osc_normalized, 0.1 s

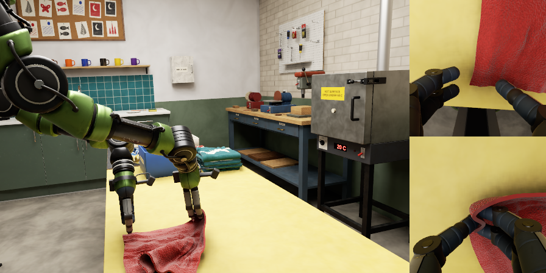R 567 -7 860, 12 0 -99, -34 -94 -5, 0, tips 0 -6 146, 12 8 148, -12 4 146. L 377 34 845, 0 0 -100, -1 -100 0, 42, tips 0 30 146, 12 -30 147, -12 -29 146. Base. Camera 360 -816 1227, 28 94 -17, 96 -29 -4

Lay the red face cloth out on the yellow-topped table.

[0.000, 0.000, 0.000, 0.000, 0.000, 0.000, 1.00, 0.000, 0.000, 0.000, 0.000, 0.000, 0.000, 0.000, 0.000, 0.000, 0.003, -0.004, -0.034, -0.001, 0.003, -0.022, 0.32, 0.000, 0.000, 0.000, 0.000, 0.000, 0.000, 0.000, 0.000, 0.000, 0.000, 0.000, 0.000]
